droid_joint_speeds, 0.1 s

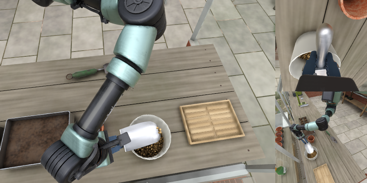R joints -8 98 109 99 89 92 -140, 416 -175 162, 7 39 -92, -78 60 19, 17. Torso joints 694. Camera 504 -207 693, -25 36 -90, 80 60 2

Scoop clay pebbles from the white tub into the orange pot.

[0.49, 0.01, 0.37, 0.02, 0.29, 0.28, -0.45, 1.00, 0.000]
